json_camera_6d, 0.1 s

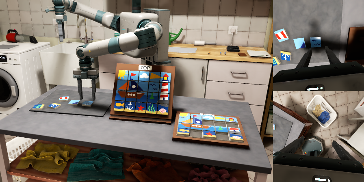R -534 -379 1920, 0 94 35, -17 -34 92, 128. L -272 38 1483, 0 94 34, 100 3 -8, 60. Base. Camera 610, 0 -94 -35
{"right": {"position": [-0.534, -0.379, 1.920], "rotation": [-0.986, 0.057, -0.156, -0.166, -0.343, 0.925], "gripper": 0.128}, "left": {"position": [-0.272, 0.038, 1.483], "rotation": [0.088, -0.340, 0.936, 0.996, 0.033, -0.082], "gripper": 0.060}, "base": [0.000, 0.000, 0.000]}

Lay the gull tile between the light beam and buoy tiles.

{"right": {"position": [-0.534, -0.379, 1.920], "rotation": [-0.986, 0.058, -0.156, -0.166, -0.342, 0.925], "gripper": 0.128}, "left": {"position": [-0.279, 0.037, 1.513], "rotation": [0.175, -0.337, 0.925, 0.985, 0.062, -0.164], "gripper": 0.060}, "base": [0.000, 0.000, 0.000]}
